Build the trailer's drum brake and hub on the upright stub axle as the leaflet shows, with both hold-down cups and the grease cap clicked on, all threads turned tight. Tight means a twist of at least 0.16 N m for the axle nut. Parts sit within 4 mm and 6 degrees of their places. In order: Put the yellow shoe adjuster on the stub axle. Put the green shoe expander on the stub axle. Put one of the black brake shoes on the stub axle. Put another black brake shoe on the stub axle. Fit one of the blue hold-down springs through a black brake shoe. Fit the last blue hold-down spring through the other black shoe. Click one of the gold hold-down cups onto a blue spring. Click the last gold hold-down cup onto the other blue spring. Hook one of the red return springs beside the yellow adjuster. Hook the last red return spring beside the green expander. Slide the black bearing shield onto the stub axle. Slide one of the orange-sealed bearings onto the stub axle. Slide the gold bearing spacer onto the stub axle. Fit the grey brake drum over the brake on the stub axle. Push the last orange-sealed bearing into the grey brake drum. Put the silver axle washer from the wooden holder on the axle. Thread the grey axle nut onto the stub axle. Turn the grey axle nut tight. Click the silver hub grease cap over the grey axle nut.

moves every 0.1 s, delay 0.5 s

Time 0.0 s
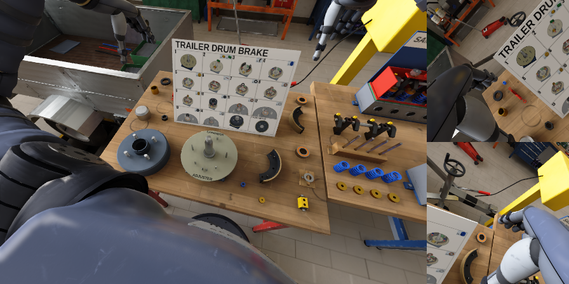C559 R573555361500600500545500589096t515488623i521606624m504606625r487607622l472604602e606535276 L450561367500600500455500411096t515512623i521394624m504394625r487393622l472396602e385558308 E526558

hold
R500497500 L500497500
R500491500e500491500 L500491500e500491500
R500482499e500482500 L500482499e500484500
R500476499e500478500 L500476499e499475499
R500474499e499476500 L500474499e498470498
R500477500e499478500 L501476500e499475499
R501481500e500481500 L501480500e500481500
R500483500e501482500 L500483501e501484501
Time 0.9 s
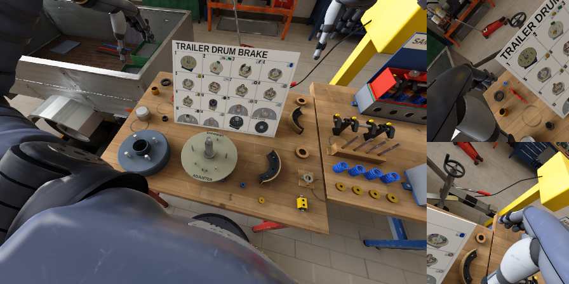C559 R573555361500600500545500589096t515488623i521606624m504606625r487607622l472604602e606536276 L450560367500600500455500411096t515512623i521394624m504394625r487393622l472396602e384558308 E526558

R500487500e502484500 L500487500e503492502
R500494500
hold
hold
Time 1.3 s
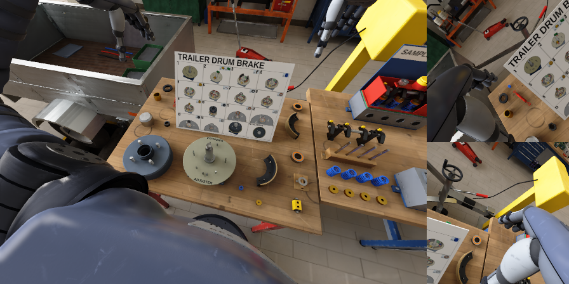C559 R573553361500600500545500589096t515488623i521606624m504606625r487607622l472604602e606535277 L450559367500600500455500411096t515512623i521394624m504394625r487393622l472396602e384556308 E526558

hold
hold
B500500502
B502500512
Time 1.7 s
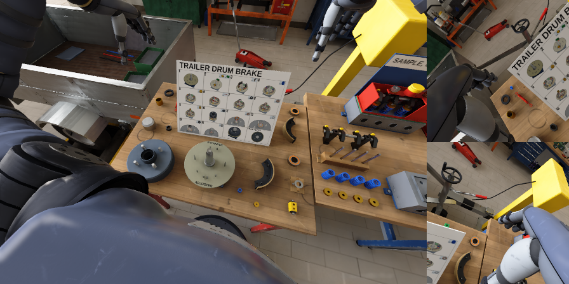C559 R573556361500600500545500589096t515488623i521606624m504606625r487607622l472604602e607535277 L450561367500600500455500411096t515512623i521394624m504394625r487393622l472396602e385559308 E526558

B506500529
L498500501 B509500546
R497501503 B511501557
B512501561
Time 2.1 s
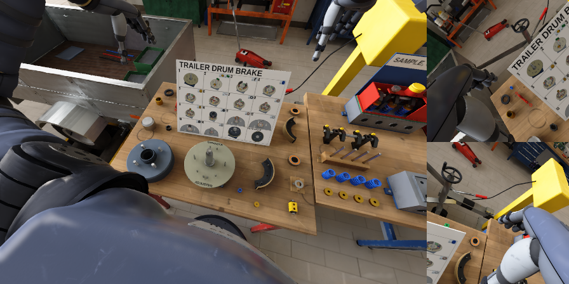C559 R573555361500600500545500589096t515488623i521606624m504606625r487607622l472604602e606535276 L450561367500600500455500411096t515512623i521394624m504394625r487393622l472396602e385558308 E526558

L498500500 B511501556
B509500545
B506500529
R503499498 L503498498 B503500512
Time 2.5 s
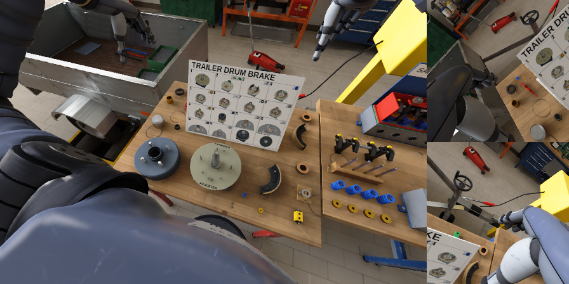C559 R573555361500600500545500589096t515488623i521606624m504606625r487607622l472604602e607535274 L450561367500600500455500411096t515512623i521394624m504394625r487393622l472396602e386558310 E526558

R503499498 L504499499
hold
hold
hold
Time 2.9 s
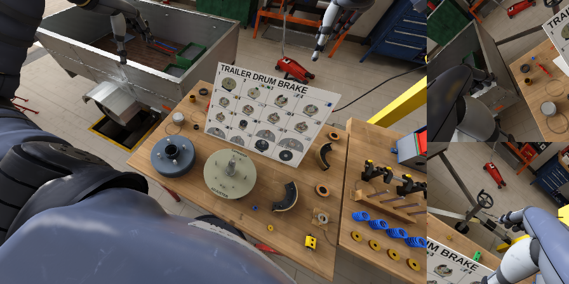C559 R573556361500600500545500589096t515488623i521606624m504606625r487607622l472604602e607535275 L450561367500600500455500411096t515512623i521394624m504394625r487393622l472396602e386559309 E526558

hold
hold
hold
hold
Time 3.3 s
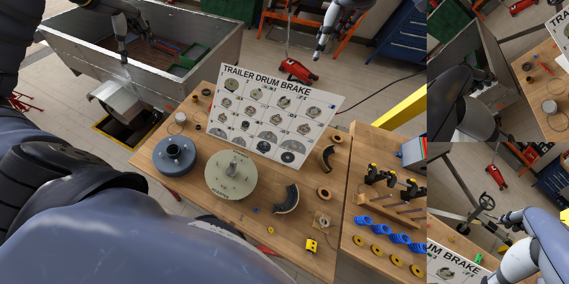C559 R573555361500600500545500589096t515488623i521606624m504606625r487607622l472604602e606535277 L450561367500600500455500411096t515512623i521394624m504394625r487393622l472396602e384558308 E526558

E490499
E466497
E438494
E421492
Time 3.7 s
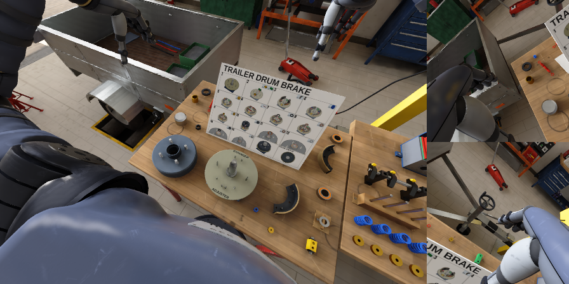C559 R573555361500600500545500589096t515488623i521606624m504606625r487607622l472604602e606535276 L450561367500600500455500411096t515512623i521394624m504394625r487393622l472396602e385558308 E526558

E425492
E449495
hold
hold
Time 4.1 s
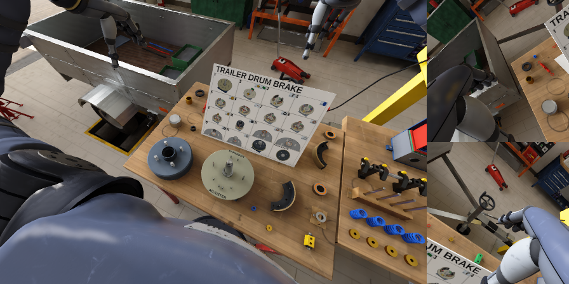C558 R563555366500600500538500593096t515488623i521606624m504606625r487607622l472604602e603535284 L440561362500600500462500407096t515512623i521394624m504394625r487393622l472396602e379558298 E522558

hold
hold
hold
hold
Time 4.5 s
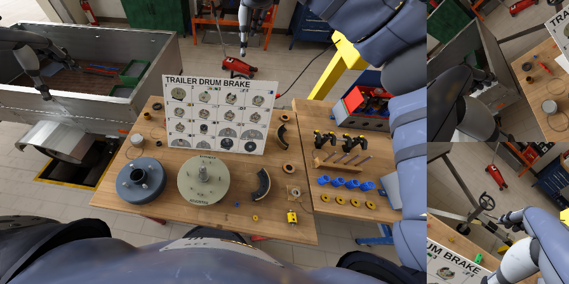C557 R523556377500600500510500600096t515488623i521606624m504606625r487607622l472604602e584536311 L406562339500600500490500400096t515512623i521394624m504394625r487393622l472396602e366559260 E505556

hold
Rr500499500
Ri501500500m501500500r500480501l501492504
Ri502500500m502500500r501448487l503463506
Rr502436457l507439486
Ri502500500r502456447l507444457
Rr502484459l505471452
Rr501498485l501495470
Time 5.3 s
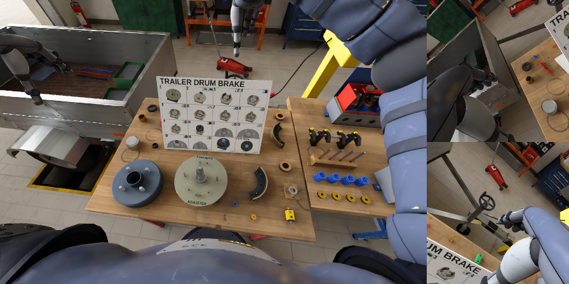C557 R520556378500600500508500600096t515488623i521606624m504606625r487606622l472604602e583536312 L404562337500600500492500400096t515512623i521394624m504394625r487393622l472396602e366559257 E504556

Rr500500498l500501492
Rr500500498l500500498
R500501499500500501500r500500498
R498502499499500503500r500500498
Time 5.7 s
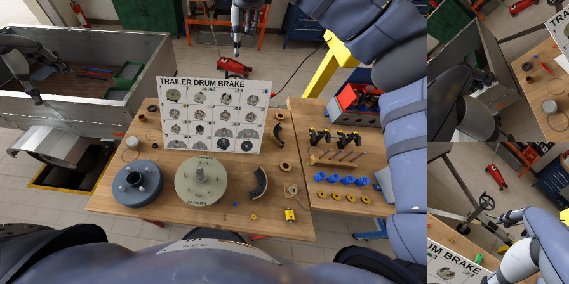C557 R520556378500600500508500600096t515488623i523605624m506606625r489540577l480539579e583536312 L404562337500600500492500400096t515512623i521394624m504394625r487393622l472396602e366559257 E504556

R497505497498500506500r500500498l500501499e505502499
R495507495497501510500e509504498
R493509494495502514500e511505497
R491510492493502517500e515506495
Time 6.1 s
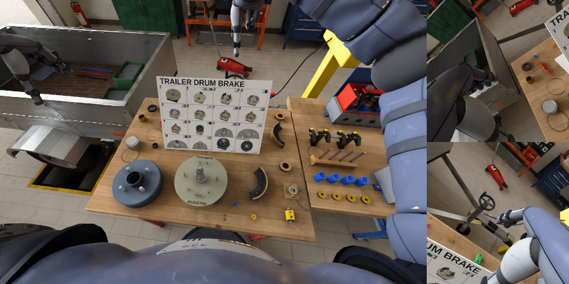C557 R520556377500600500508500600096t515488623i524605624m506606625r490540569l479538561e583536312 L404562337500600500492500400096t515512623i521394624m504394625r487393622l472396602e366559257 E504556

R489510489492503520500e516507495
R488509486490505524500e519510494
R488507483487506527500e523512491
R488503481484508530500e522512491
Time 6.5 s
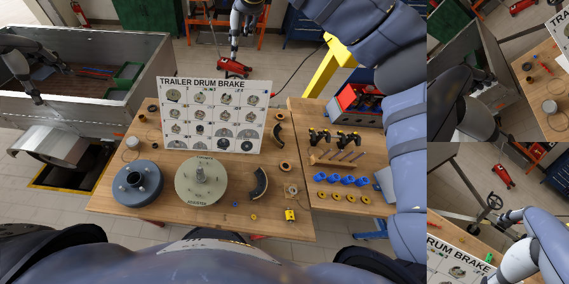C557 R518559376488599496509505600096t515488623i524605624m506606625r490540567l478539560e585537312 L404562337500600500492500400096t515512623i521394624m504394625r487393622l472396602e366559257 E504556

R489500479480510532500e525514488
R491495478477512534500e525514487
R495491478474514535500e527515484
R499485480470516536500e528514480
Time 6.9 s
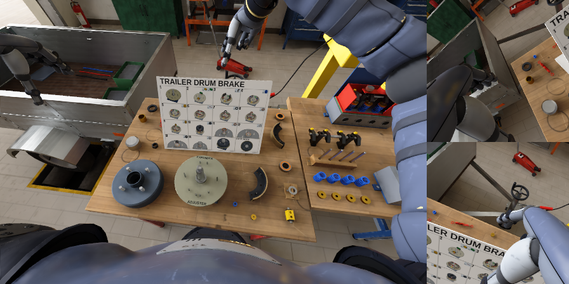C557 R511563370456589485510521597096t515488623i524605624m506606625r490540566l478539560e592541309 L404562337500600500492500400096t515512623i521394624m504394625r487393622l472396602e366559257 E504556

R504481483466517537500e528514479
R511479488462519538500e529513476
R519479494458520539500e529512473
R526481500455521539500e527513472
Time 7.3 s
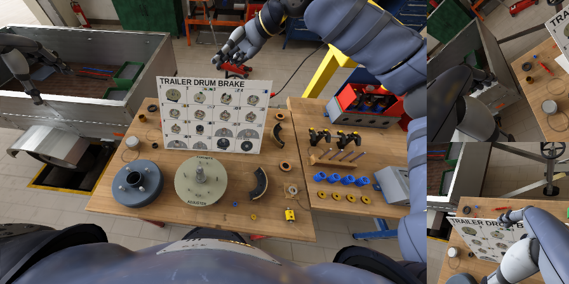C557 R505560360417550474507555584096t515488623i524605624m506606625r490540566l478539560e603546304 L404562337500600500492500400096t515512623i521394624m504394625r487393622l472396602e366559257 E504556

R533485505453521538500e525513470
R540492508451521538500e524511468
R545501511450522538500e523509466
R549512512449522538500e521509465
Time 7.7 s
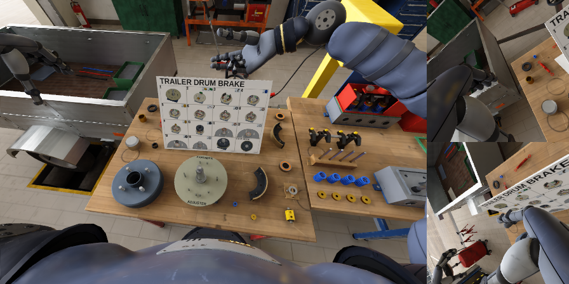C557 R507549355401485492483588545096t515488623i524605624m506606625r490540566l478539560e615551295 L404561337500600500492500400096t515512623i521394624m504394625r487393622l472396602e366558257 E504556

R552522510449522538500e519506464
R553532506450523537500
R552541500451524536500
R549547493452524535500
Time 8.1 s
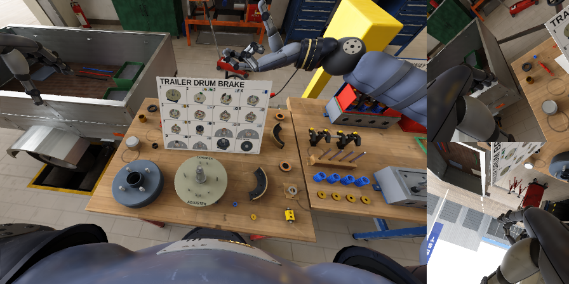C557 R524543360430448549437578494096t515488623i524605624m506606625r490540566l478539560e626556282 L404562337500600500492500400096t515512623i521394624m504394625r487393622l472396602e366559257 E504556

R546551484454524533500
R541553476456525531500
R536552469459526528500
R530550464461525525500
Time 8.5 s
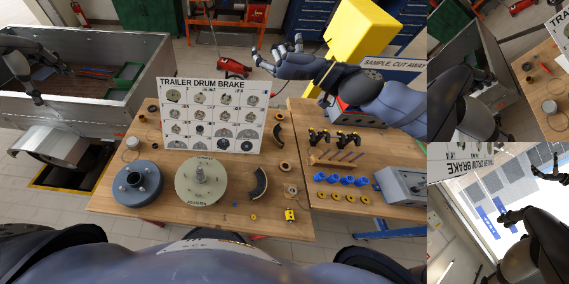C557 R549555365481481596403518484096t515488623i524605624m506606625r490540566l478539560e635559266 L404562337500600500492500400096t515512623i521394624m504394625r487393622l472396602e366560258 E504556

R525547459464524523500
R520541457467524520500
R516536456470523517500
R511530458473520514500
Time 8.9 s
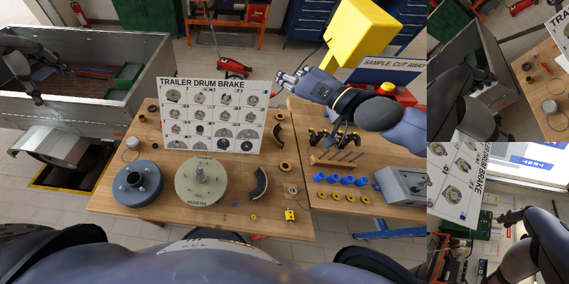C557 R570581356511547588408471527096t515488623i524605624m506606625r490540566l478539560e639558251 L404562337500600500492500400096t515512623i521394624m504394625r487393622l472396602e366559258 E504556

R508524461476518512500
R506519465480516509500
R504515470484513507500
R503510476487510505500
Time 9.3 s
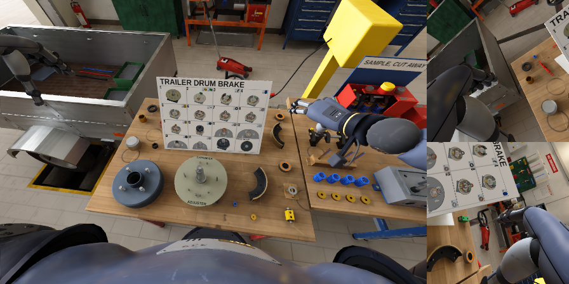C557 R580602337513588546438471573096t515488623i524605624m506606625r490540566l478539560e641554239 L404562337500600500492500400096t515512623i521394624m504394625r487393622l472396602e366559258 E504556

R502506483491507503500
R501504491495504502500
hold
R500500500
